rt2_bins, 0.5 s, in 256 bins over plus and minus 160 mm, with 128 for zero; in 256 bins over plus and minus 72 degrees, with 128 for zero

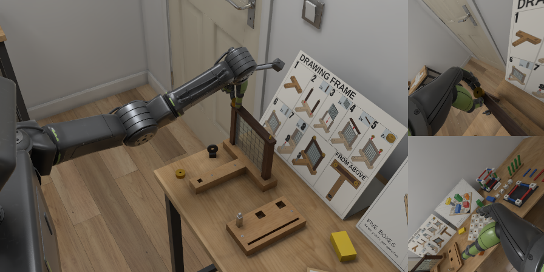R 470 -268 349, 46 81 -37, 78 -57 -27, 96, tips 15 -12 123, 21 106 124, 4 106 125, -13 107 122, -28 104 102. L 638 460 199, 1 0 -100, -21 -98 0, 26, tips 15 -27 124, 23 -68 125, 6 -67 125, -10 -40 66, -21 -39 60. Base. Camera 199 -535 1052, 24 70 -68, 94 -33 -1

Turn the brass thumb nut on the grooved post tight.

0 127 129 128 128 128 128 0 128 128 128 128 128 128 128 128 128 128 128 128 128 128 128 128 129 128 128 128 30 235 129 118 125 127 133 126 128 134 126 128 128 125 129 127 125 128 128 128
